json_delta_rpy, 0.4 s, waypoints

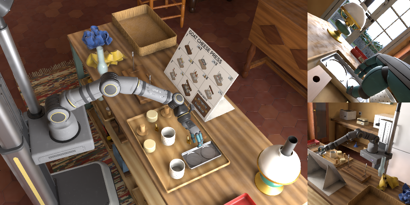R 619 -271 856, 8 -40 -91, 18 -90 41, 31, tips 13 18 105, 18 61 105, 3 62 105. Camera 149 -1021 2084, 22 63 -74, 95 -32 1

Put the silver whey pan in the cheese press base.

{"arm": {"position": {"x": 7.5, "y": 4.5, "z": -28.5}, "rotation": {"roll": 0.0, "pitch": -0.1, "yaw": 0.7}, "grip": 0.18, "thumb": {"thumb_x": 0.1, "thumb_y": 8.7, "thumb_z": 0.0}, "index": {"index_x": 0.0, "index_y": -8.9, "index_z": 0.0}, "middle": {"middle_x": 0.0, "middle_y": -8.9, "middle_z": 0.0}}}
